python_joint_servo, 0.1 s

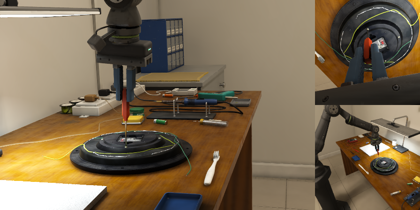R joints -38 42 77 -8 55 89, 520 362 166, 15 -2 -99, 72 68 10, 14. Camera -368 753 326, 87 -46 -19, -48 -88 -5
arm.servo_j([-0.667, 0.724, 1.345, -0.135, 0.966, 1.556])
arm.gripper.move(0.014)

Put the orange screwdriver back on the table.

arm.servo_j([-0.668, 0.727, 1.343, -0.137, 0.969, 1.637])
arm.gripper.move(0.007)
